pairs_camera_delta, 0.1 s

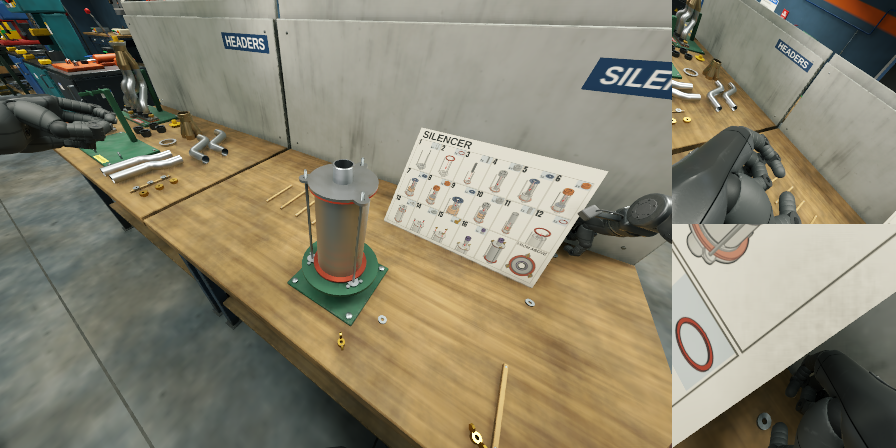R 629 60 651, -1 75 66, 20 -65 74, 17, tips 17 25 107, 17 69 107, 6 44 74, -10 40 66, -21 39 60. L -356 -159 381, 85 1 53, 42 60 -68, 7, tips 18 -31 107, 18 -63 108, 7 -44 74, -10 -40 66, -22 -39 59. Base. Head -5 31. Camera 504, 1 -75 -66

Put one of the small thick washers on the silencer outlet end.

R: position x=-2 y=+12 z=+8 rotation rx=+0.4 ry=+0.4 rz=+0.4 thumb thumb_x=+0 thumb_y=+0 thumb_z=+0 index index_x=+0 index_y=+0 index_z=+0 middle middle_x=+0 middle_y=+0 middle_z=-1 ring ring_x=+0 ring_y=+0 ring_z=+0 little little_x=+0 little_y=+0 little_z=+0 | L: position x=+0 y=+0 z=+0 rotation rx=+0.0 ry=+0.1 rz=-0.1 grip=+1 thumb thumb_x=+0 thumb_y=+0 thumb_z=+0 index index_x=+1 index_y=+0 index_z=+0 middle middle_x=+0 middle_y=+0 middle_z=+0 ring ring_x=+0 ring_y=+0 ring_z=+0 little little_x=+0 little_y=+0 little_z=+0 | base forward=+0 left=+0 turn_left=+0.0 | head pan=+0.1 tilt=+0.0
